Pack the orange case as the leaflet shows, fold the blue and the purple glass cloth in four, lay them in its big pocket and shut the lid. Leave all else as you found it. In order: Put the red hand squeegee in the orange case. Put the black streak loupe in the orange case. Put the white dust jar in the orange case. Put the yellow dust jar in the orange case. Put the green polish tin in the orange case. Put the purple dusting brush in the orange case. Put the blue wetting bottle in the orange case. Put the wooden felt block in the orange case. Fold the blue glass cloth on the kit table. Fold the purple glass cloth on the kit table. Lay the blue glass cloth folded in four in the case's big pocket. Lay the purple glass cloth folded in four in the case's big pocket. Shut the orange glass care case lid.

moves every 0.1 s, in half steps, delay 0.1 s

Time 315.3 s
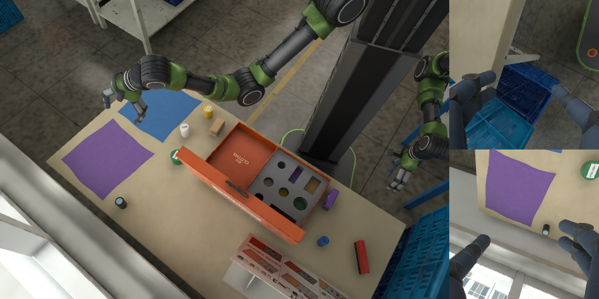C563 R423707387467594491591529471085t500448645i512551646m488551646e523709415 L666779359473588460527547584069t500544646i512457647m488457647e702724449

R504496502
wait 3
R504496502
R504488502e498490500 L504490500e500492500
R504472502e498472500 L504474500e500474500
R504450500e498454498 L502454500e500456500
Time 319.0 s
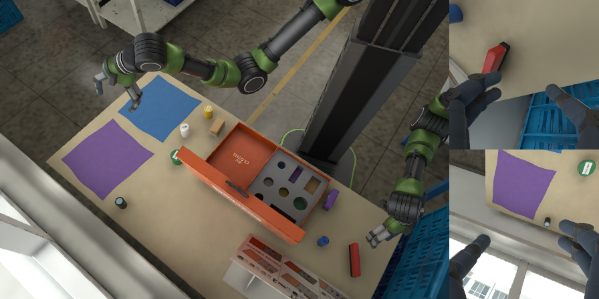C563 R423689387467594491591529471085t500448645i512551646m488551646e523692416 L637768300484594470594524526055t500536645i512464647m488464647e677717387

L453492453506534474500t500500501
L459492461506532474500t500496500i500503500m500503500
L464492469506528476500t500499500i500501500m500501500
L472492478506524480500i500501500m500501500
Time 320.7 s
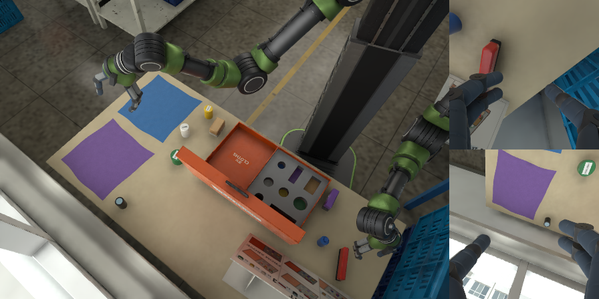C563 R423689387467594491591529471085t500448645i512551646m488551646e523692416 L626766289500598479600500498052t500535646i512466647m488466647e662708370

L490500496500506500500i500501500m500501500
L474502492500514500500t500499500
L456506485500522500500
L444508483500526500500
L438508481500528502500t500495499i500503499m500503499
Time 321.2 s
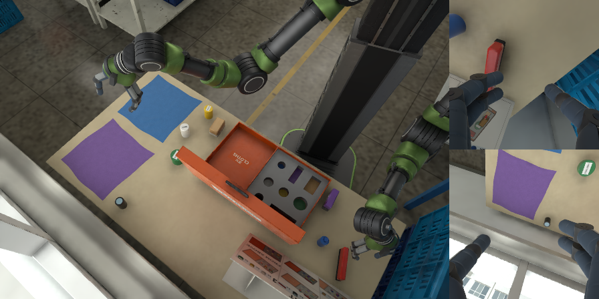C563 R423689387467594491591529471085t500448645i512551646m488551646e523692416 L623767288499598479600500492051t500535646i512466647m488466647e660707369

L438510481500530502500t500499500i500501500m500501500
L442514483500526502500t500496499i500503500m500503500
L452520485500522500500t500500501i500501500m500501500
L464524489t500500501i500501500m500501500
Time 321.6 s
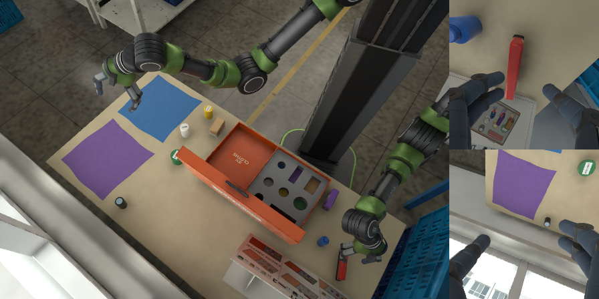C563 R423689387467594491591529471085t500448645i512551646m488551646e523692416 L613768285495598480597500477047t500532645i512468646m488468646e655704366

L478526494t500501500
L490520498
L498510500500502502500
hold
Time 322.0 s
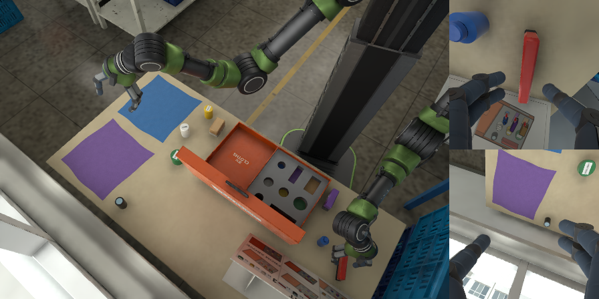C563 R423689387467594491591529471085t500448645i512551646m488551646e523692416 L607773283495598480596500472046t500532646i512469646m488469646e651701363

hold
hold
L508506504t500498500i500503500m500503500
L510512506t500495500
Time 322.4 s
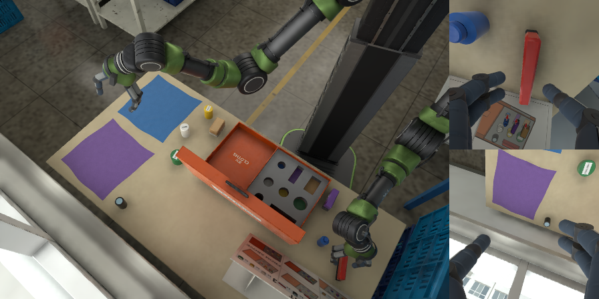C563 R423689387467594491591529471085t500448645i512551646m488551646e523692416 L607773283494598480596500471046t500532645i512469646m488469646e651701363

L512520506t500497500
L512522506t500496500i500503500m500503500
L508524504t500488497i500510498m500510498
L506522502t500499500i500501500m500501500
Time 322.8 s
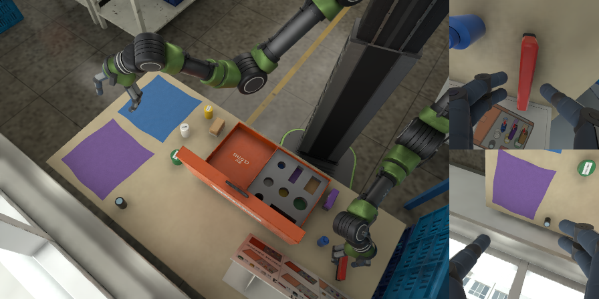C563 R423689387467594491591529471085t500448645i512551646m488551646e523692416 L609776284494598480596500471040t500529645i512472646m488472646e652701363

L504516502t500490498i500508499m500508499
Lt500503501i500499501m500499501
L502502502t500495499i500504499m500504499
Lt500504502i500498501m500498501
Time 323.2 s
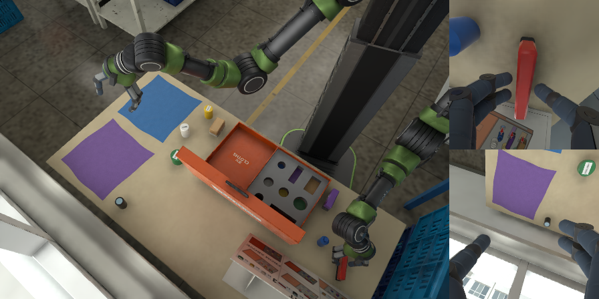C563 R423689387467594491591529471085t500448645i512551646m488551646e523692416 L609779284494598481596500471026t500521644i512478646m488478646e651701363

Lt500503501
hold
Lt500492500i500507500m500507500
Lt500488500i500512500m500512500
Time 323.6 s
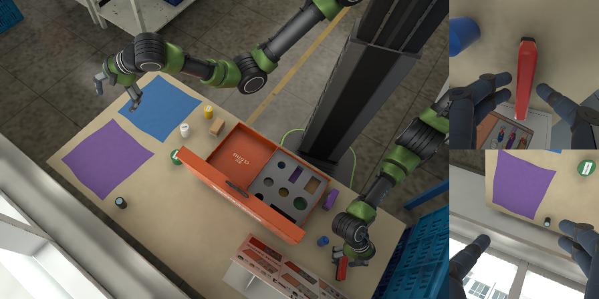C563 R423689387467594491591529471085t500448645i512551646m488551646e523692416 L609779284494598480596500471031t500524645i512477647m488477647e651701363

Li500512500m500512500
Lt500498499i500502499m500502499
Lt500495497i500504498m500504498
Lt500489494i500507496m500507496
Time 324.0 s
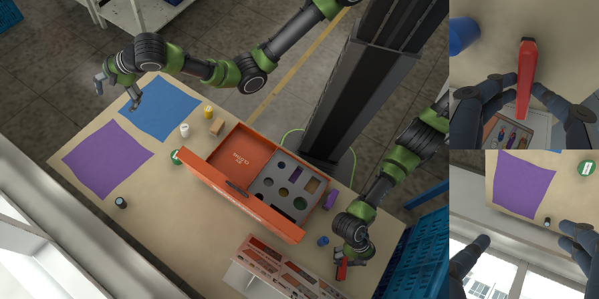C563 R423689387467594491591529471085t500448645i512551646m488551646e523692416 L609779284494598480596500471016t500517646i512484647m488484647e651701363

Lt500488495i500509497m500509497
Lm500509497
Li500509497
hold
hold
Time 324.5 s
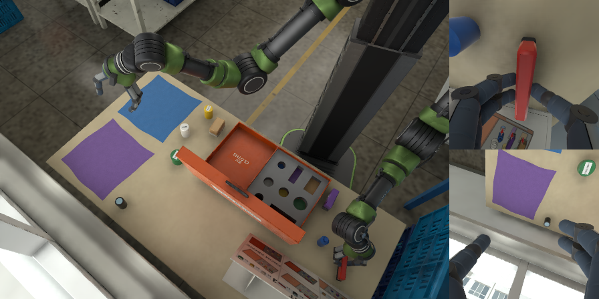C563 R423689387467594491591529471085t500448645i512551646m488551646e523692416 L609779284494598480596500471013t500515644i512484646m488484646e651701363

L504484502
L504468502
L504446504
L504430506
L502422510500504500500
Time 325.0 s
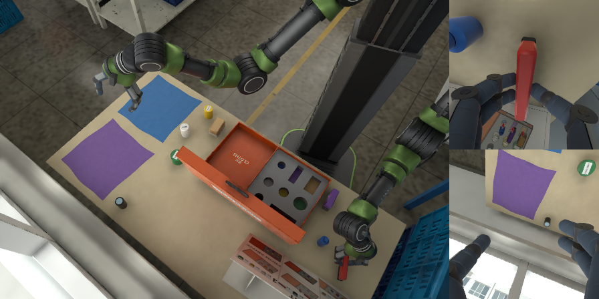C563 R423689387467594491591529471085t500448645i512551646m488551646e523692416 L609775284494598480596500471013t500515644i512484646m488484646e652702364

L498422516500512500500
L492434524500522500500
L487450532500530500500
L485466538500536500500
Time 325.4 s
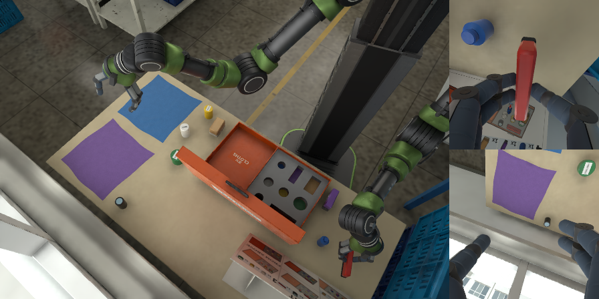C563 R423689387467594491591529471085t500448645i512551646m488551646e523692416 L608764286493598481594500466013t500515644i512484646m488484646e654705367

L483476542500540500500
L481480544500542500500
L481484544500544500500
L479484544500544500500
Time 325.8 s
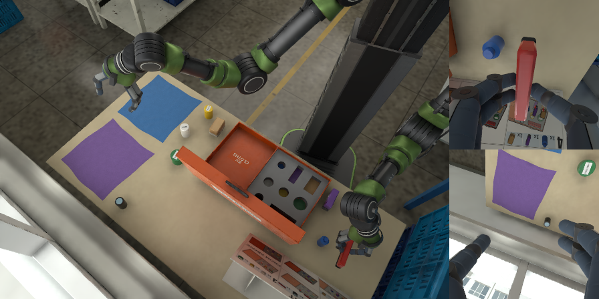C563 R423689387467594491591529471085t500448645i512551646m488551646e523692416 L605759292489598483585500447013t500515644i512484646m488484646e657708373

L479484544498544500500
L479484544500544500500
L479484542500544500500
L477488540500544500500
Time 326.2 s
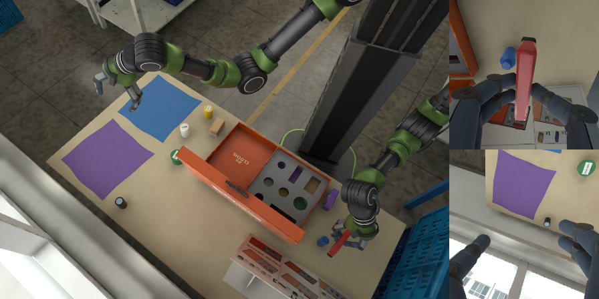C563 R423689387467594491591529471085t500448645i512551646m488551646e523692416 L602757299485598486570500428013t500515644i512484646m488484646e661711379

L473490538500544500500
L467496535500544500500
L463498533500544502500
L462500531500544502500
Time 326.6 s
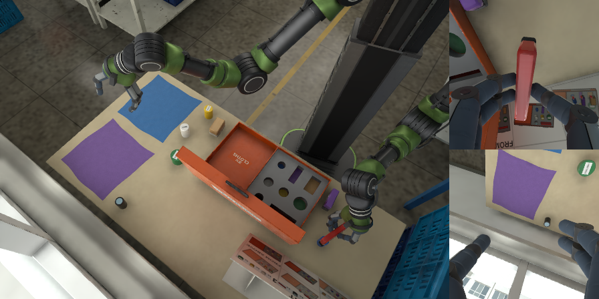C563 R423689387467594491591529471085t500448645i512551646m488551646e523692416 L597755305483598490550500414013t500515644i512484646m488484646e663713383

L462502531500544502500
L462502529500544500500
L462502529500544500500
L460502529500544500500
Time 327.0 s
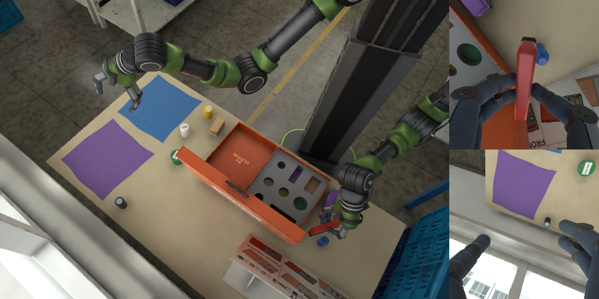C563 R423689387467594491591529471085t500448645i512551646m488551646e523692416 L590756310481598494528500404013t500515644i512484646m488484646e663713384

L460502529500544502500t500491497i500510496m500510496
L460502529500544502500
L460502529500544502500
L460502529500544500500
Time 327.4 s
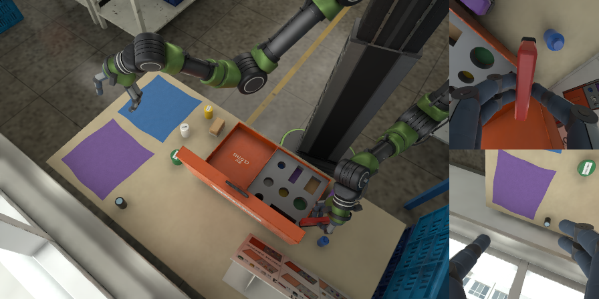C563 R423689387467594491591529471085t500448645i512551646m488551646e523692416 L584756315480598499504500400013t500515644i512485646m488485646e663713385

L460502529500544500500
L460502529500544500500
L458504529500544502500
L456506529500544502500
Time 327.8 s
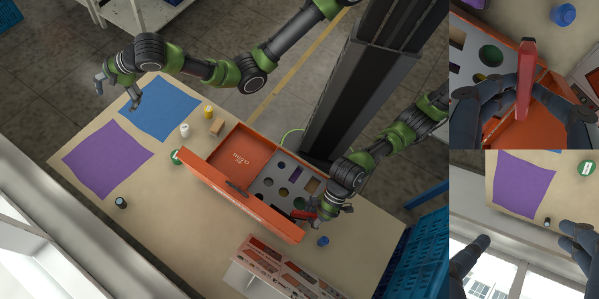C563 R423689387467594491591529471085t500448645i512551646m488551646e523692416 L577757320481598504479500402013t500515644i512485646m488485646e661713385

L450510527500544502500
L444514525500544502500
L442518523500542500500
L448522519500536500500
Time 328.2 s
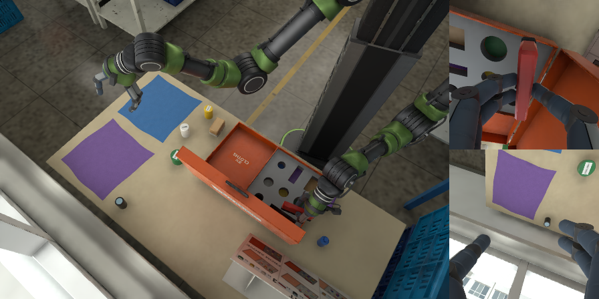C563 R423689387467594491591529471085t500448645i512551646m488551646e523692416 L569759324482598509456500410013t500515644i512485646m488485646e658712384

L460526515500530500500
L476530510
L490530506500510502500
L498522504
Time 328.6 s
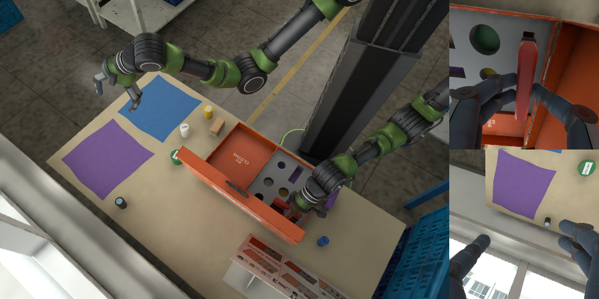C563 R423689387467594491591529471085t500448645i512551646m488551646e523692416 L561763327484598512441501419013t500515644i512485646m488485646e653709382

L500512502
hold
hold
hold
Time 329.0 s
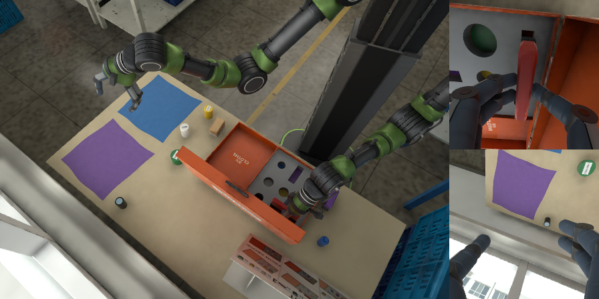C563 R423689387467594491591529471085t500448645i512551646m488551646e523692416 L560766327484598512440500420013t500515644i512485646m488485646e653709381

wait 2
L504506500
L506514498502498500500
L506520498
L504522498504498498500
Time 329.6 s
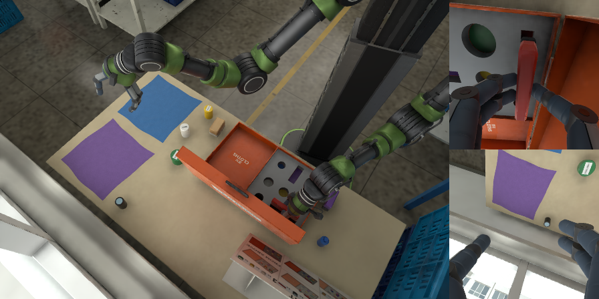C563 R423689387467594491591529471085t500448645i512551646m488551646e523692416 L560767327484598512440500420013t500515644i512485646m488485646e653709381

L504524498
L502522498
L504516500
hold
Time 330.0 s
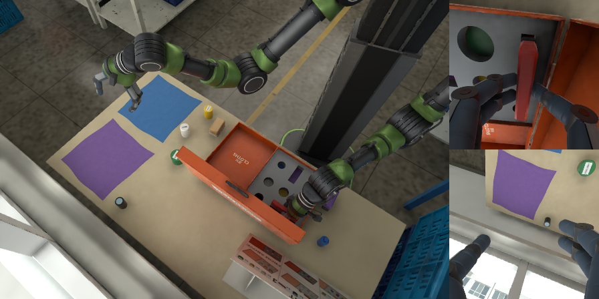C563 R423689387467594491591529471085t500448645i512551646m488551646e523692416 L561771326485598514440502420013t500515644i512485646m488485646e652708380

hold
hold
hold
L502502502
L502508502
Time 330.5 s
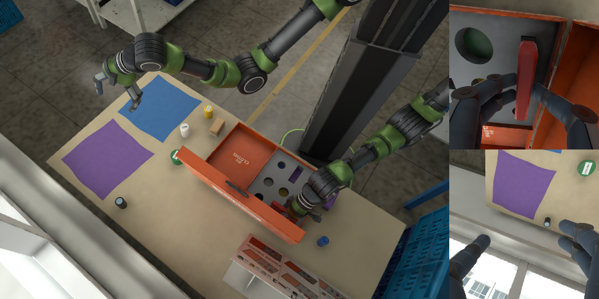C563 R423689387467594491591529471085t500448645i512551646m488551646e523692416 L561772326485598514440502420013t500515644i512485646m488485646e652708380

L502512502
L502514502
L502514502
L502514502
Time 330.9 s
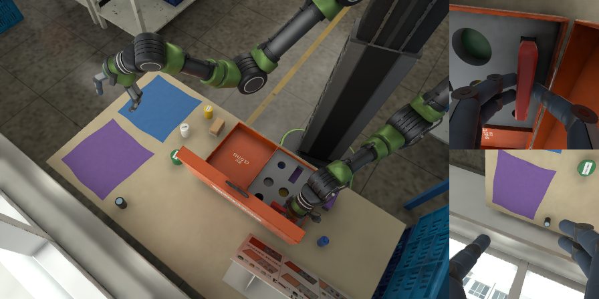C563 R423689387467594491591529471085t500448645i512551646m488551646e523692416 L561774326485598514440502420013t500515644i512485646m488485646e652708380

L502514500
L502514500
L502514500
L502512500
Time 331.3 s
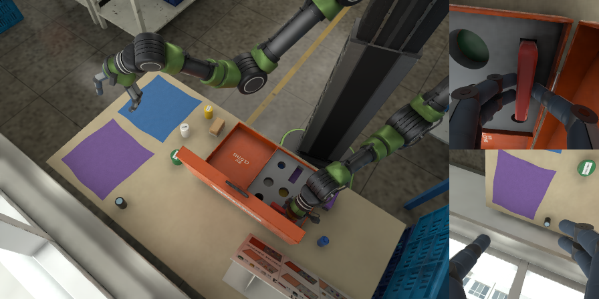C563 R423689387467594491591529471085t500448645i512551646m488551646e523692416 L561777326485598514440502420013t500515644i512485646m488485646e651708380

L502508502
hold
hold
hold
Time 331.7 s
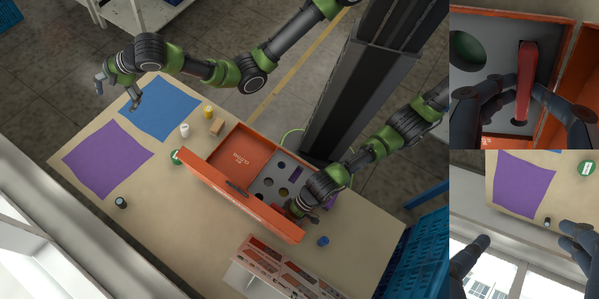C563 R423689387467594491591529471085t500448645i512551646m488551646e523692416 L561778326485598514440502420013t500515645i512485646m488485646e651708380

Lt500495499i500504499m500504499
Lt500499500i500500501m500500501
Lt500502500i500498500m500498500
Lt500503500i500497500m500497500
Lt500504499i500496499m500496499
Lt500503500
Lt500503500
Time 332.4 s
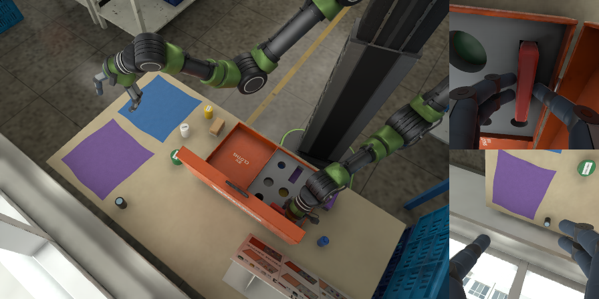C563 R423689387467594491591529471085t500448645i512551646m488551646e523692416 L561779326485598514440502420020t500519645i512482646m488481646e651708380

Li500498501m500498501
Lt500502501i500498501
Lt500502501m500498501
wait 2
L502486500
L504470500t500501500i500499500m500499500
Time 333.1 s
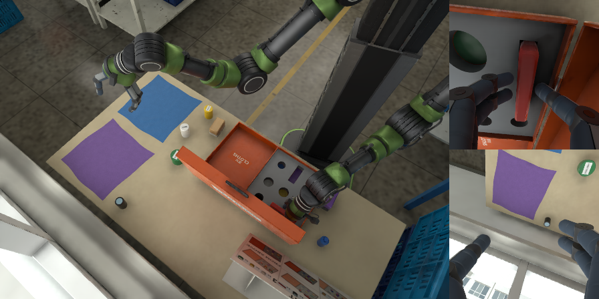C563 R423689387467594491591529471085t500448645i512551646m488551646e523692416 L561779326485598514440502420027t500522646i512479646m488478647e651708380

L506450500
L512436502500498500500t500503500i500497500m500497500
L532426505498490498500
L554424507496482496500t500504500i500496500m500496500
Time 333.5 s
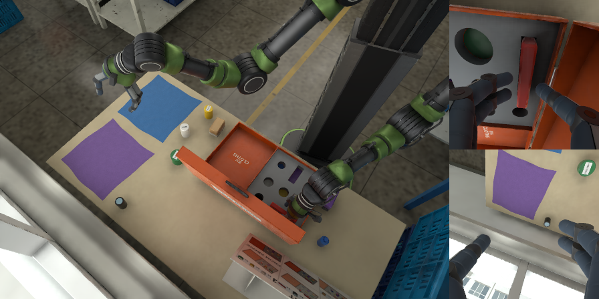C563 R423689387467594491591529471085t500448645i512551646m488551646e523692416 L561771326485598514441502419030t500524646i512477647m488477647e652709381

L582428509494474492500i500496500
L604436512492466490500t500504500i500496500m500497500
L618446516492462490500t500504500i500496500m500497500
L626454518492460490500i500497500m500497500
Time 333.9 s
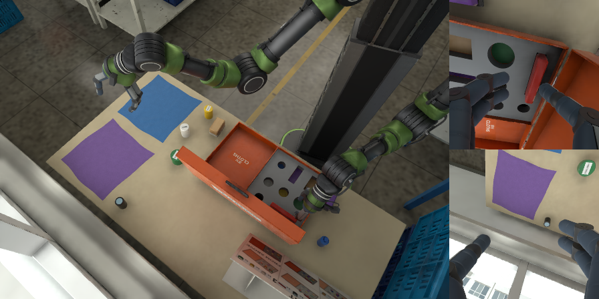C563 R423689387467594491591529471085t500448645i512551646m488551646e523692416 L574760327487599508453501412038t500528646i512473647m488473647e660713386

L628466522494462490500
L632478524498464492500t500502500i500498500m500497500
L632488528500464492500m500498500
L634494530500466494500t500502500i500498500m500498500
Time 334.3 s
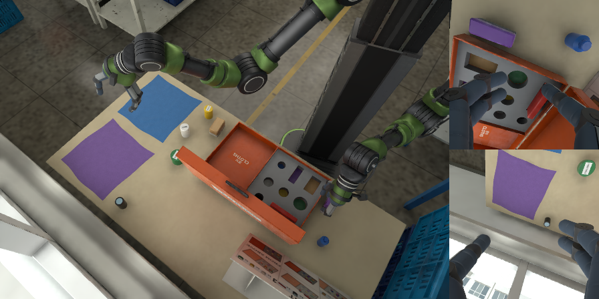C563 R423689387467594491591529471085t500448645i512551646m488551646e523692416 L594755331490599503473500404044t500531646i512470647m488470647e672717393

L634496532500466494500
L634498532500466494500i500498500m500498500
L634498532500466494500t500501500
L634498532500466494500t500502500i500498500
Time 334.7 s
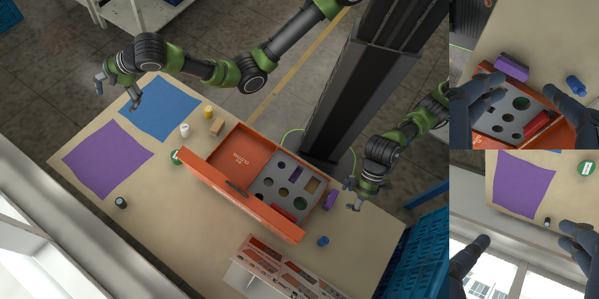C563 R423689387467594491591529471085t500448645i512551646m488551646e523692416 L615754335492600501491501400047t500532646i512469647m488469647e686719403

L634498532500466494500i500499500m500499500
L634498532502466496500t500502500i500498500m500498500
L634498532502466496500i500499500
L632498532502466494500t500502500i500498500m500498500
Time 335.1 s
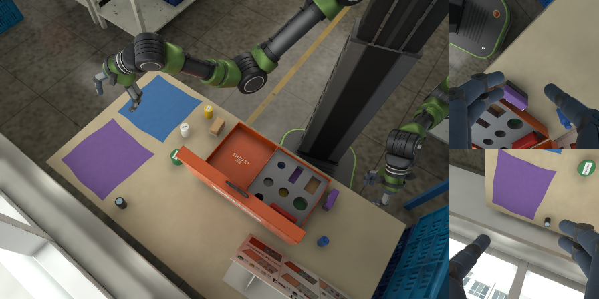C563 R423689387467594491591529471085t500448645i512551646m488551646e523691416 L636754340494600501510501401050t500534646i512467647m488467647e698718413

L632498532500466494500t500501500
L632498532500466494500t500502500i500498500m500498500
L632498532500466494500t500501500
L628498530500466494500t500501500
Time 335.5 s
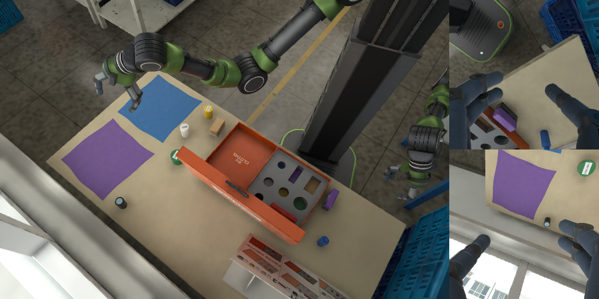C563 R423689387467594491591529471085t500448645i512551646m488551646e523691416 L657754345496600500529501404053t500536646i512466647m488466647e706714426

L618498528500468496500t500501500i500499500
L604500526500472496500
L586500521500478496500
L568500517500484496500
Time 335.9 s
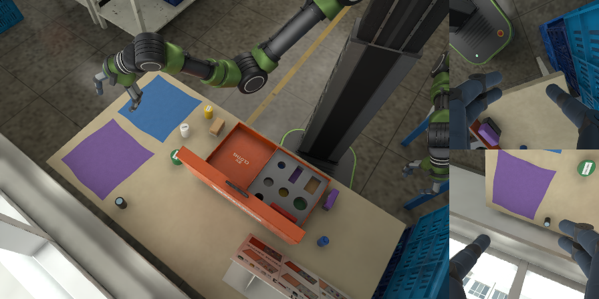C563 R423689387467594491591529471085t500448645i512551646m488551646e523691416 L675754349498600500545501411055t500537646i512465646m488465647e707710440

L544500511
hold
hold
hold
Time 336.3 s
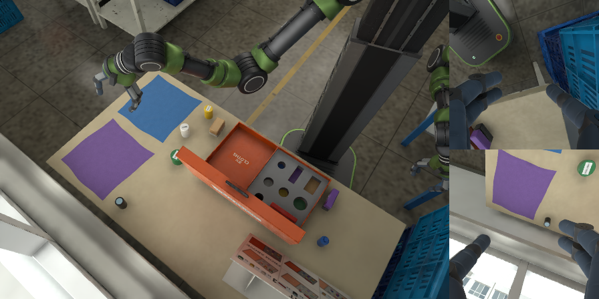C563 R423689387467594491591529471085t500448645i512551646m488551646e523691415 L682754350500600500550500413055t500537646i512465646m488465647e704708446

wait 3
R506498500
R508498500 B501499499
R510498498 B502498498
R512498496 B502497498
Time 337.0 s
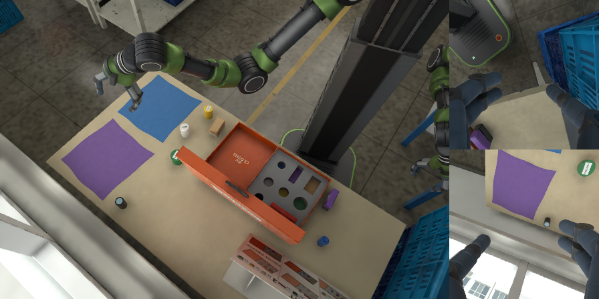C563 R423689388467594491591529471085t500448645i512551646m488551646e523692415 L681754350500600500549500413055t500537646i512465646m488465647e704708446

R514498494 B503496498
R518496494 B503496498
R520496494500498500500 B504495497
R522496494 B504495496
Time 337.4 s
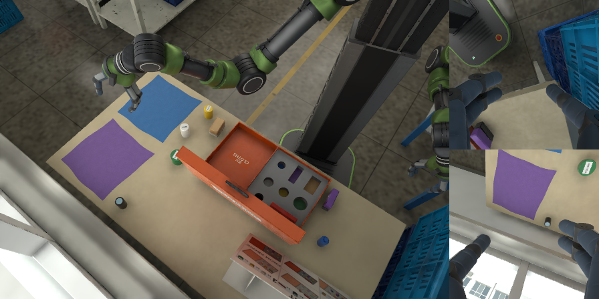C563 R423689387467594491591529470085t500448645i512551646m488551646e522692415 L679754349500600500549500413055t500537646i512465646m488465647e702708445

R526498492 B505494496
R528500490500498498500 B505494496
R530498488 B505493495
R532498489500496500500 B506492494
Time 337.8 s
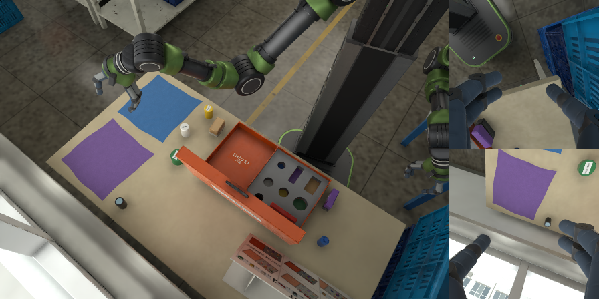C563 R423689387467594491591529470085t500448645i512551646m488551646e521694415 L675754348500600500548500412055t500537646i512465646m488465647e699708443

R534496489 B506491494
R536498487500496500500 B507491494
R538498485500496500500 B507491494
R540498483 B508490493
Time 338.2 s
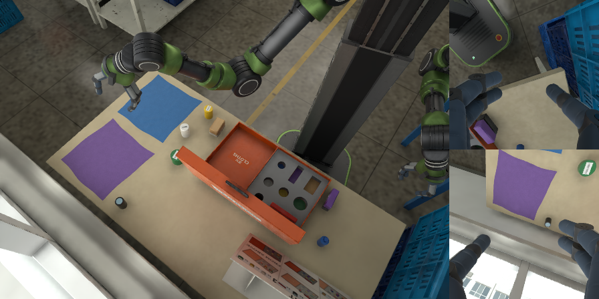C563 R422689388467594491591529470085t500448645i512551646m488551646e519696415 L668754346500600500546500411055t500537646i512465646m488465647e695708441

R542496483500496500500 B508489493
R544498483 B508489493
R546498483500496500500 B508489493
R548498481500496500500 B509488492
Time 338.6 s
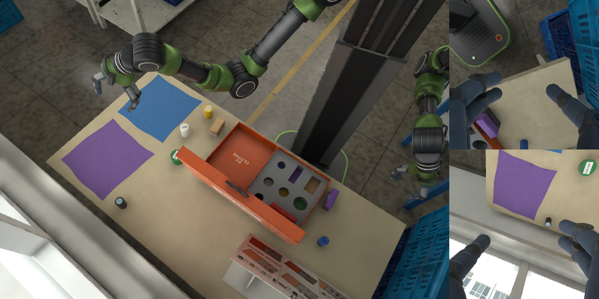C563 R422689387467594491591529470085t500448645i512551646m488551646e516698415 L661754344500600500544500410055t500537646i512465646m488465647e689708438

R550498481500494500500 B509488492
R550498481 B509488491
R550498479500494500500 B510487491
R554496479 B510487491
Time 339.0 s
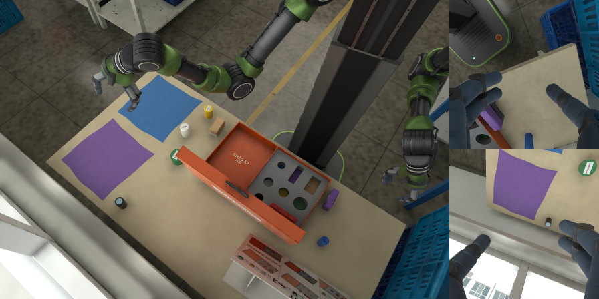C563 R422689388467594491591529470085t500448645i512551646m488551646e514700416 L652754342500600500542500409055t500537646i512465646m488465647e683708435

R554500479500496500500 B510487491
R554498477500496500500 B510486491
R556498479500494500500 B511486491
R556498477 B511486491
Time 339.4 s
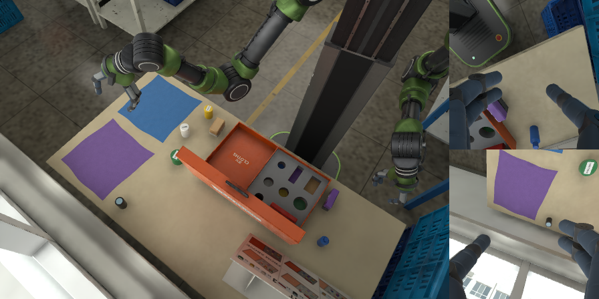C563 R422689388466594491591530470085t500448645i512551646m488551646e511703416 L643754339500600500540500408055t500537646i512465646m488465647e676708432

R556498477500494498500 B511486490
R558498475 B510486490
R556498477498494498500 B510486491
R558498477498494500500 B511486491
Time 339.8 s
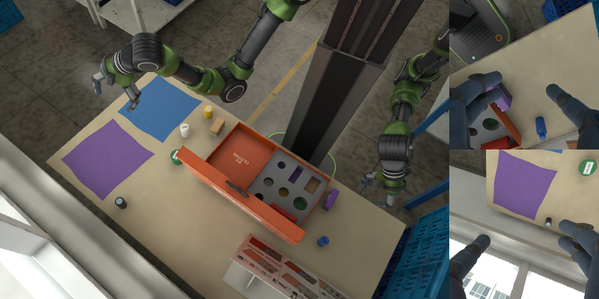C563 R422689387467594491591529470085t500448645i512551646m488551646e507705417 L633754337500600500537500407055t500537646i512465646m488465647e669708429

R558498479 B511485490
R558498477500494500500 B511486490
R556500477 B511486491
R556498477500494500500 B511486491
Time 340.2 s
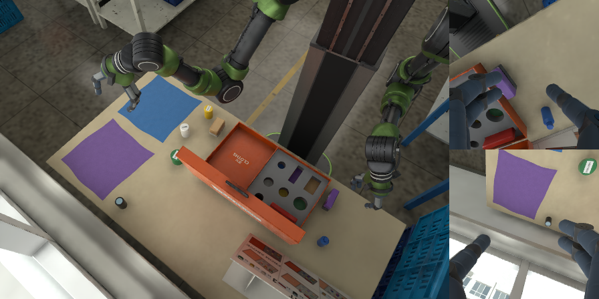C563 R422689387467594491591529470085t500448645i512550646m488550646e504707417 L623754335500600500534500406055t500537646i512465646m488465647e661708426

R558498477 B510486491
R556498479500494500500 B510486490
R556498479 B510486491
R554498479500494498500 B510486491
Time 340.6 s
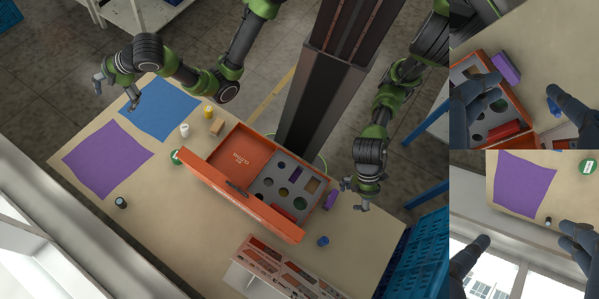C563 R422689387467594491591529470085t500448645i512550646m488550646e501709418 L613754334500600500532500405055t500537646i512465646m488465647e654708423

R552500477 B510487491
R552500479500496500500 B510488491
R550498479500496500500 B510488492
R550496479500494500500 B509488492
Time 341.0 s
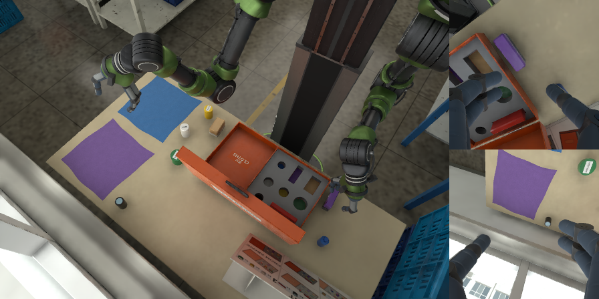C563 R422689387467594491591529470085t500448645i512550646m488550646e498710419 L603754332500600500529500404055t500537646i512465646m488465647e646708421

R548498481 B509488492
R548500483500496500500 B508489492
R546498485500496500500 B508489493
R542498485500496500500 B508489493
